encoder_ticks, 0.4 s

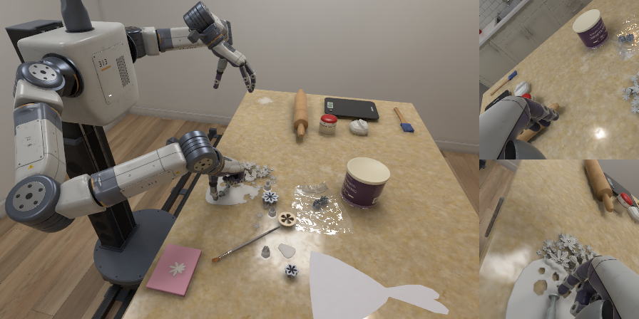R joints 52 51 -49 97 89 -71 -35, 548 -208 22, 0 0 -100, 36 93 0, 41, tips 15 8 124, 15 85 126, 7 44 74, -10 41 66, -21 39 59. L joints 90 31 -68 117 62 -104 76, 507 68 213, 0 0 -100, -100 0 0, 96, tips 15 12 123, 21 -106 124, 4 -106 125, -13 -107 122, -28 -104 102. Torso joints 699. Base. Camera 731 -769 563, -19 78 -60, 97 23 0
2641,2624,1490,3149,3058,1243,1650,41,15,8,124,15,85,126,7,44,74,-10,41,66,-21,39,59,3074,2398,1274,3376,2755,862,2916,96,15,12,123,21,-106,124,4,-106,125,-13,-107,122,-28,-104,102,699,0,0,2048

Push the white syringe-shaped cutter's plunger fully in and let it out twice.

2655,2596,1487,3092,3113,1185,1502,42,16,8,124,15,86,125,7,44,74,-10,41,66,-22,39,59,3075,2397,1274,3376,2755,861,2916,96,15,12,123,21,-106,124,4,-106,125,-13,-107,122,-28,-104,102,699,0,0,2048
